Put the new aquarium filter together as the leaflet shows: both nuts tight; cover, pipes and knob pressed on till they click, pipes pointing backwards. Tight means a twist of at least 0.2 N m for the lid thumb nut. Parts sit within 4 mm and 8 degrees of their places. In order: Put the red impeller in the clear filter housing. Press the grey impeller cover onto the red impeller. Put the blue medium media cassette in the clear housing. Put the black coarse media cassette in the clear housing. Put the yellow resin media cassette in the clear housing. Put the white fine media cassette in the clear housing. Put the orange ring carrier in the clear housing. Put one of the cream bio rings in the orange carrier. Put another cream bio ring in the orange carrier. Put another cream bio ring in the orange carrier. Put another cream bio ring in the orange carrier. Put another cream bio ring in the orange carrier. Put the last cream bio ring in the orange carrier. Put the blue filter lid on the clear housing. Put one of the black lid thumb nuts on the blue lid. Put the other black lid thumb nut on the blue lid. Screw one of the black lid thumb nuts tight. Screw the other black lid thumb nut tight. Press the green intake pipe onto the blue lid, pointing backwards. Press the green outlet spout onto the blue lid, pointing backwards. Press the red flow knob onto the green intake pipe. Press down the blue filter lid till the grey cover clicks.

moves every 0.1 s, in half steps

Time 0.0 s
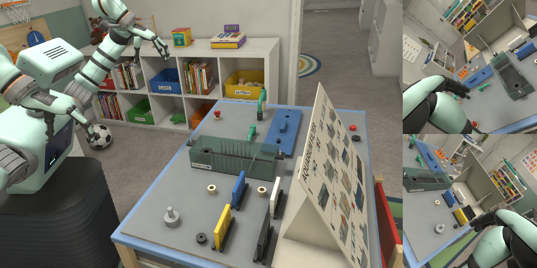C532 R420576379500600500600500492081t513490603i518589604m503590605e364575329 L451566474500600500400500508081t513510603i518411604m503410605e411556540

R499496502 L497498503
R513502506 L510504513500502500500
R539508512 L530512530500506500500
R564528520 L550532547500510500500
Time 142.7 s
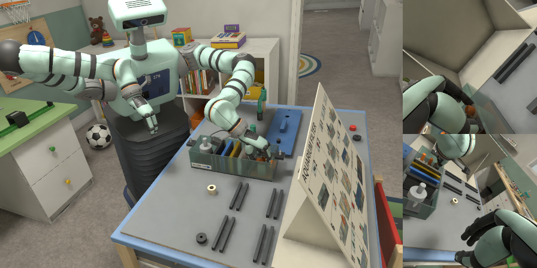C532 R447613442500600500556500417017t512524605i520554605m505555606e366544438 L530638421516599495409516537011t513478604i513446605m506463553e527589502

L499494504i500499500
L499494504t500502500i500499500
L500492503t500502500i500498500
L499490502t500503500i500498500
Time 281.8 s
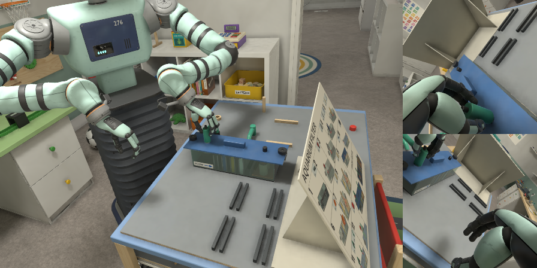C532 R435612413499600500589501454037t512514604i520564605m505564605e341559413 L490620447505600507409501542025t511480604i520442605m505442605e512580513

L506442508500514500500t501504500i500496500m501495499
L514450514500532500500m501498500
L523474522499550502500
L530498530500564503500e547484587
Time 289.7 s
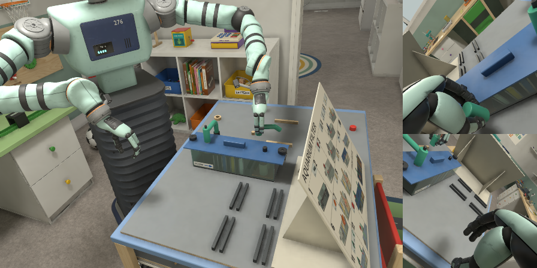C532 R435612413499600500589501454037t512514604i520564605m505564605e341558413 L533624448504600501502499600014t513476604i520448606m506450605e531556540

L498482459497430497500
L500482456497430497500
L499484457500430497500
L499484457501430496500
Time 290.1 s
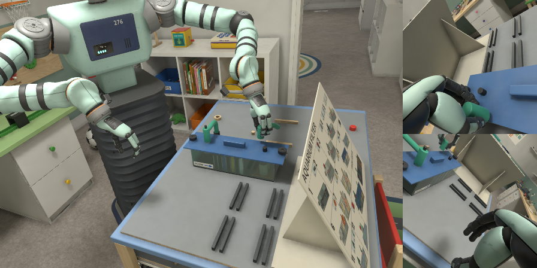C532 R435612413499600500589501454037t512514604i520564605m505564605e341558413 L533621438504600503451499587014t513476604i520448606m506450605e529559530

L501486459501430496500
L499488460501430496500
L498492465501438496500
L499500473503454497500
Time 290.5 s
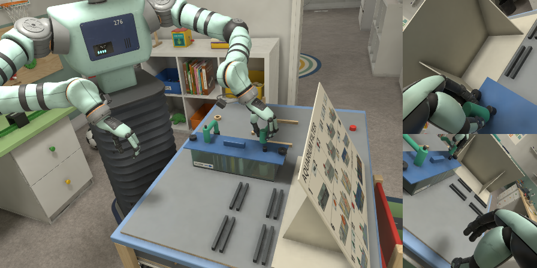C532 R435612413499600500589501454037t512514604i520564605m505564605e341558413 L533619429503600505414500552014t513476604i520448606m506450605e521562513

L499502486501472498500
L498500496500488497500
L499496502t501480493i499511496m499511494
Lt501484495i499509497m499509495
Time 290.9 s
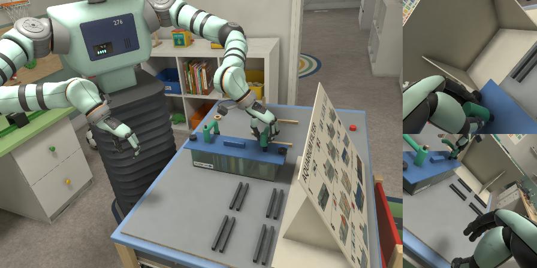C532 R435612413499600500589501454037t512514604i520564605m505564605e341558413 L533620427503600506408500540014t513476604i520448606m506450605e518563508

hold
hold
L499498502
L503500503499502502500
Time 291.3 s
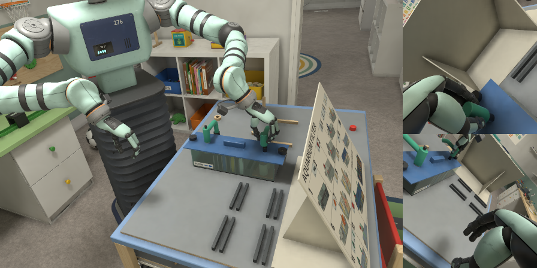C532 R435612413499600500589501454037t512514604i520564605m505564605e341558413 L533620427504600506409501540015t513476604i520449606m506450605e518563508

L505504504
L502506504497502500500
L500508503
L500508503
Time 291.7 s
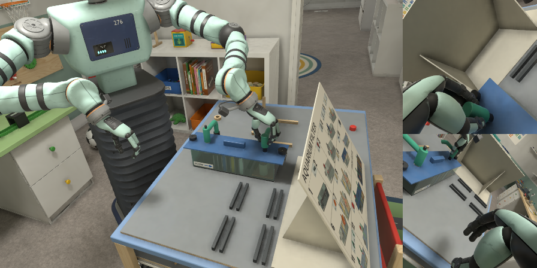C532 R435612413499600500589501454037t512514604i520564605m505564605e341558413 L534622427503600505409501542015t513476604i520449606m506450605e518564509

L499508502
L499508502
L500508503
L500508503
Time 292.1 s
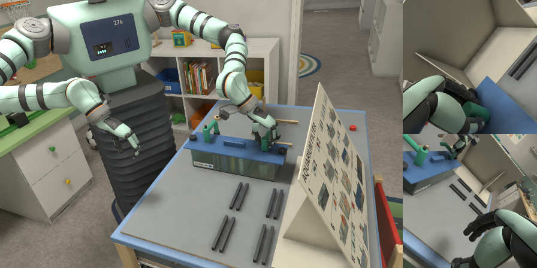C532 R435612413499600500589501454037t512514604i520564605m505564605e341558413 L534625427503600505409501542015t513476604i520449606m506450605e517565509

L497508503
hold
hold
L500496503t502481494m499510496
hold
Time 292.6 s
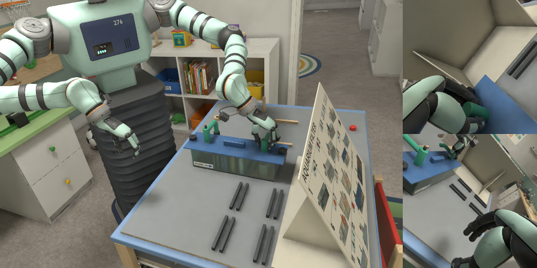C532 R435612413499600500589501454037t512514604i520564605m505564605e341558413 L534626427503600505409501542015t513476604i520449606m506450605e517566509

hold
Lm499510495
L499498502
hold
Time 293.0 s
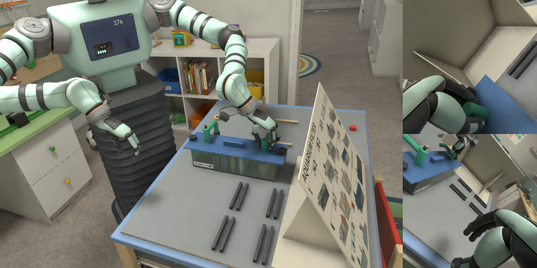C532 R435612413499600500589501454037t512514604i520564605m505564605e341558413 L534626427503600505409501542014t513476604i520449606m505450605e517566509

L499500502
L500506503
L500510503t502480493i498510496m499510495
L497514503t502478492i498511496m499511495
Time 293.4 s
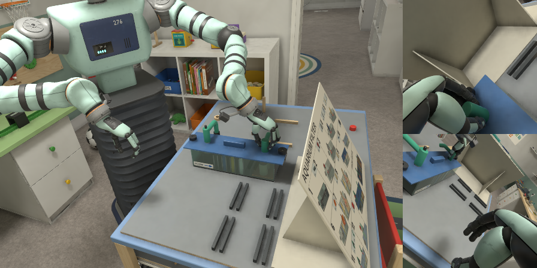C532 R435612414499600500589501454037t512514604i520564605m505564605e341558413 L534626427503600505409501542014t513476604i520449605m505451604e517566509

L499516504t502477492
L500514503
L500510503i498512496
L500502503
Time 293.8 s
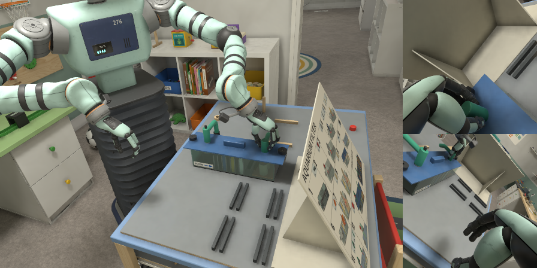C532 R435612414499600500589501454037t512514604i520564605m505564605e342559413 L534627427503600505409501542013t513476604i520449605m504451604e517567509

L500498503
hold
hold
hold
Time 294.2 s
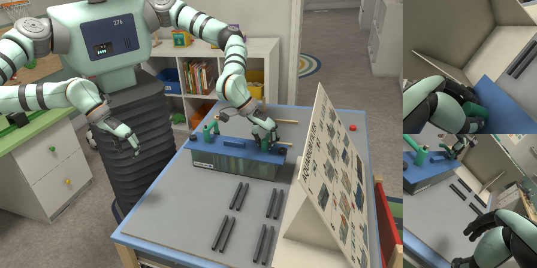C532 R435612413499600500589501454037t512514604i520564605m505564605e341559413 L534626427503600505409501542013t513476604i520449605m504451605e517566509

hold
Lt501487496i499507498m501506497
L500498503t500499500i500501500m500501500
Lt500501500i500499500m500499500
L499496502t500501500i500498500m499499500
L499494502t500501500i500498500m500498500
L499490502t500502500i500497500m500497500
L500472503t500507500i500492500m500490500
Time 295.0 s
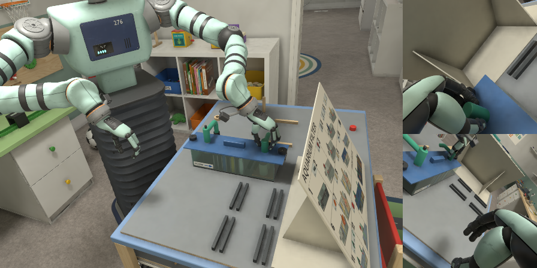C532 R435612413499600500589501454037t512514604i520564605m505564605e341558413 L534626427503600505409501542019t513479605i521446606m504448605e517566509

L503456505i499493500m501491500
L526452516500498500500t500503500
L552458531499494502500
L576480543499492502500t500498500m501499500
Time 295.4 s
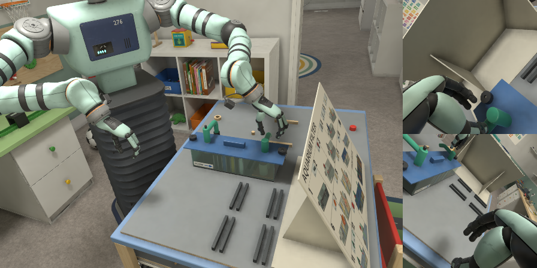C532 R435612413499600500589501454037t512514604i520564605m505564605e341558413 L538617430503600505409501541032t513484605i520439606m505440605e521562513

L587502549499492502500t500499500
L569516539499494502500
L542522525500496500500
L518512513
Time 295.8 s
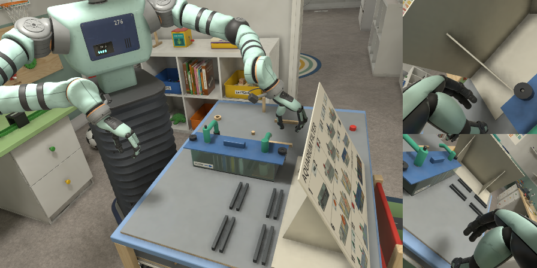C532 R435612414499600500589501454037t512514604i520564605m505564605e341558413 L554619438501600504407500536031t513483605i520439606m505439605e524562519

L503502505
hold
hold
hold
R499496502
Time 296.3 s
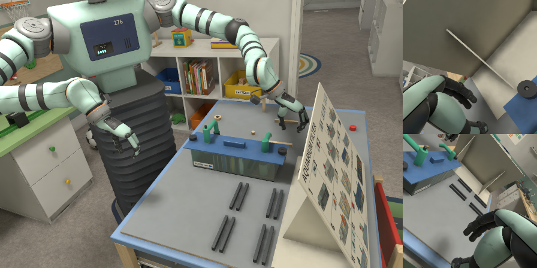C532 R435612413499600500589501454037t512514604i520564605m505564605e341558413 L556620439502600504406500535031t513483605i520439606m505439605e524562519

Re503502497 Le504498495
R499496502 L499494502
Re502508494 L499494502e507508498
Re502510491 Le508514499
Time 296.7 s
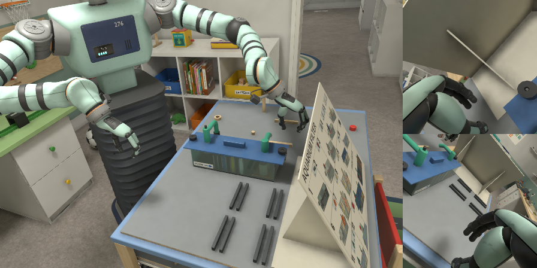C532 R435612413499600500589501454037t512514604i520564605m505564605e341559412 L556620439502600504406500535031t513483605i520439606m505439605e525562520

R499496502e503514490 Le510518501
Re502512488 L499492502e511516499
R499494502e503512487 Le513518500
Re503514487 Le514520499
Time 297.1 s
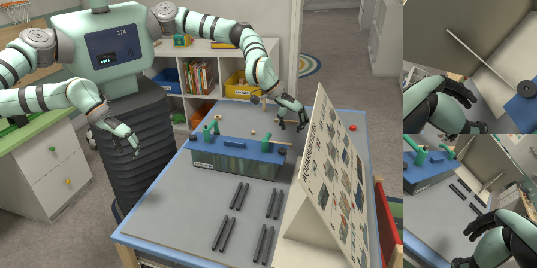C532 R435612413499600500589501454037t512514604i520564605m505564605e341562410 L556620439502600504406500535031t513483605i520439606m505439605e529566521

Re504516485 Le514522499
Re504518485 L499494502e515524497
Re504518485 Le515524497
Re504516485 Le515524497
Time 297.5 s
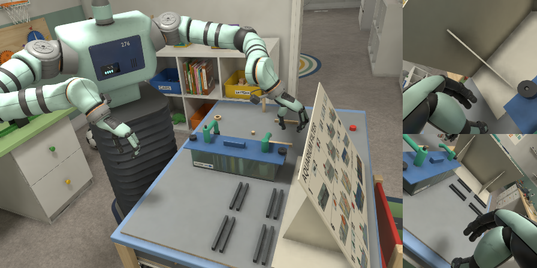C532 R435612413499600500589501454037t512514604i520564605m505564605e342566407 L556620439502600504406500535031t513483605i520439606m505439605e532571521

Re506516484 Le514526496
Re507518485 L499494502500498500500e515526494
Re507520485 Le515526494
Re507520485 L499496502500500500500e515528494
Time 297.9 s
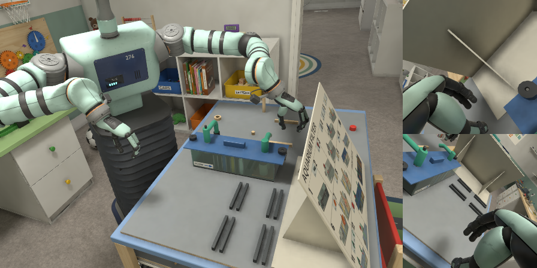C532 R435612413499600500589501454037t512514604i520564605m505564605e343569404 L556620439502600504406500535031t513483605i520439606m505439605e536577521

Re507520485 Le514528493
Re509522486 Le514528493
Re509522486 Le512528492
Re509522486 Le513528490
